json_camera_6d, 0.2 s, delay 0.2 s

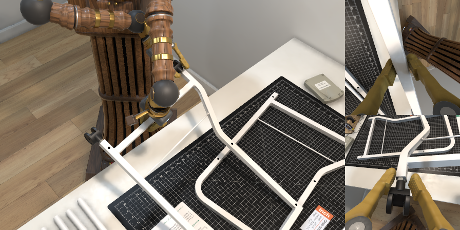R 26 -150 1284, 67 70 24, -70 71 -13, 26. L -73 24 1180, -25 39 89, -72 -69 9, 18. Camera 1878, 1 -65 -76
{"right": {"position": [0.026, -0.150, 1.284], "rotation": [0.263, 0.078, -0.962, -0.696, 0.705, -0.134], "gripper": 0.026}, "left": {"position": [-0.073, 0.024, 1.180], "rotation": [-0.650, 0.611, -0.452, -0.716, -0.692, 0.095], "gripper": 0.018}}

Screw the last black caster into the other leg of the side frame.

{"right": {"position": [0.027, -0.150, 1.283], "rotation": [0.256, 0.091, -0.962, -0.695, 0.710, -0.117], "gripper": 0.018}, "left": {"position": [-0.073, 0.023, 1.179], "rotation": [-0.649, 0.613, -0.451, -0.717, -0.691, 0.094], "gripper": 0.000}}
